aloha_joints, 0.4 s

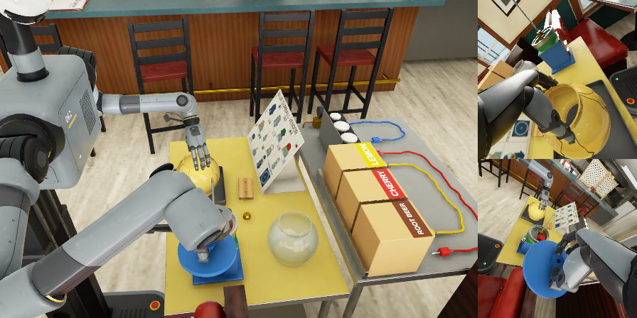R joints 5 74 15 117 111 -89 -43, 450 -332 468, -1 0 -100, 26 97 0, 14, tips 17 25 108, 26 66 109, 6 45 64, -14 43 56. L joints -18 37 6 112 74 -78 -69, 377 332 165, 2 -4 -100, -34 94 -4, 96, tips 17 14 121, 29 -107 123, 6 -107 124, -18 -103 121. Torso joints 873. Base. Camera 482 -806 1077, 5 78 -63, 100 -6 1
[-0.322, 0.641, 0.104, 1.962, 1.295, -1.365, -1.211, 1.00, 0.017, 0.014, 0.121, 0.029, -0.107, 0.123, 0.006, -0.107, 0.124, -0.018, -0.103, 0.121, 0.092, 1.289, 0.264, 2.046, 1.944, -1.557, -0.751, 0.15, 0.017, 0.025, 0.108, 0.026, 0.066, 0.109, 0.006, 0.045, 0.064, -0.014, 0.043, 0.056, 0.873, 0.000, 0.000, 0.000]

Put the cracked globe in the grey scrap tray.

[-0.326, 0.642, 0.104, 1.968, 1.292, -1.364, -1.209, 0.96, 0.017, 0.015, 0.121, 0.029, -0.108, 0.123, 0.006, -0.107, 0.124, -0.018, -0.104, 0.121, 0.091, 1.289, 0.267, 2.046, 1.946, -1.559, -0.750, 0.00, 0.021, 0.046, 0.100, 0.024, 0.045, 0.095, 0.006, 0.045, 0.063, -0.013, 0.042, 0.057, 0.873, 0.000, 0.000, 0.000]
